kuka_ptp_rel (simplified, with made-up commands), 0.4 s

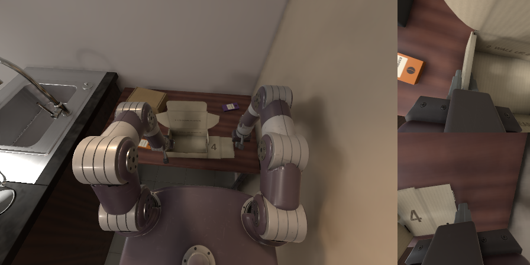R joints 2 57 17 90 1 16 -3, 467 -201 806, 0 0 -100, 2 -100 0, 0. L joints 3 25 74 75 -3 -22 1, 451 202 806, 48 0 -88, 2 -100 0, 14. Torso joints 759. Base. Head 3 57. Camera 14 3 1622, 54 3 -84, 5 -100 0

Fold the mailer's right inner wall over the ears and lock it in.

R: PTP_REL {A1 0.01, A2 2.44, A3 0.03, A4 -2.09, A5 -0.07, A6 -0.26, A7 0.06}
L: PTP_REL {A1 0.33, A2 2.68, A3 -0.17, A4 -2.06, A5 -0.39, A6 -0.34, A7 0.07}
L: GRIP(11.4)
